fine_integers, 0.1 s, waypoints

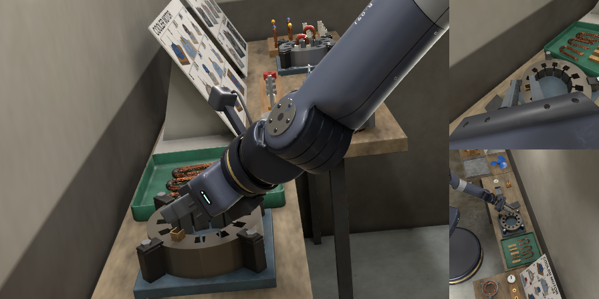R 588 202 111, 85 2 -53, 2 -100 0, 24. Camera 134 687 446, 56 -74 -37, -82 -56 -14
58804,20240,11092,-27415,-329,-15167,2405

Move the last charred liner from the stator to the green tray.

59221,20175,9775,-27415,-346,-15156,2405
